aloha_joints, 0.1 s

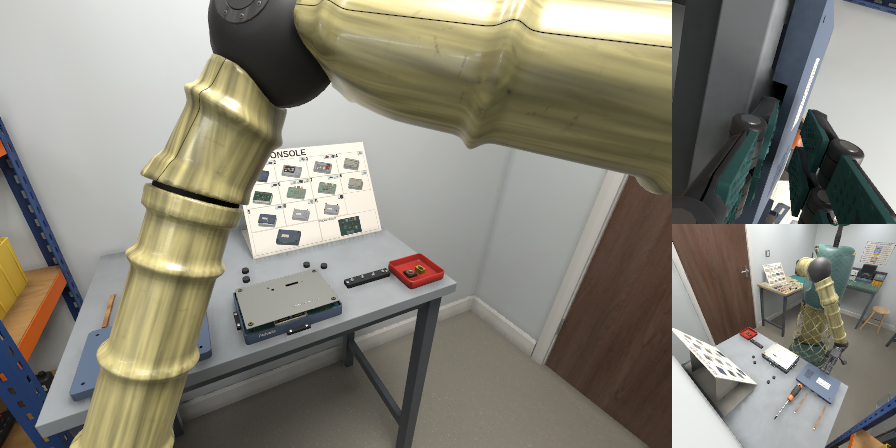R joints 103 -11 32 98 45 90 64, 793 46 25, 88 -41 -25, 23 -10 97, 20. Torso joints 664. Base. Camera 329 110 472, 57 -70 -44, -77 -63 1
[1.806, -0.191, 0.556, 1.706, 0.786, 1.573, 1.122, 0.18, 0.664, 0.000, 0.000, 0.000]

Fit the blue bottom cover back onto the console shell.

[1.813, -0.189, 0.559, 1.712, 0.789, 1.573, 1.119, 0.18, 0.664, 0.000, 0.000, 0.000]
